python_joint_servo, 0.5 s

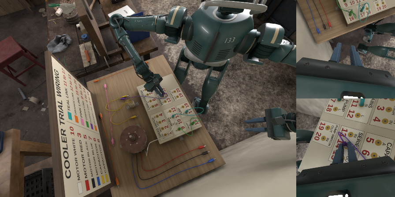R joints 94 78 -114 132 98 -38 -33, 345 -172 832, 16 63 -76, 97 -25 0, 12. L joints 102 75 -89 109 119 -78 -44, 419 262 980, 9 -51 -85, -98 -19 0, 25. Torso joints 305. Base. Camera 698 -46 1598, -35 -23 -91, -40 91 -8
right.servo_j([1.632, 1.361, -1.992, 2.296, 1.716, -0.655, -0.579])
right.gripper.move(0.012)
left.servo_j([1.775, 1.306, -1.554, 1.911, 2.074, -1.359, -0.771])
left.gripper.move(0.025)
torso.move(0.305)
base.move(0.000, 0.000, 0.000)

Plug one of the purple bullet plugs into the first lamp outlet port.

right.servo_j([1.593, 1.340, -2.009, 2.269, 1.691, -0.616, -0.591])
right.gripper.move(0.000)
left.servo_j([1.774, 1.300, -1.555, 1.904, 2.074, -1.360, -0.772])
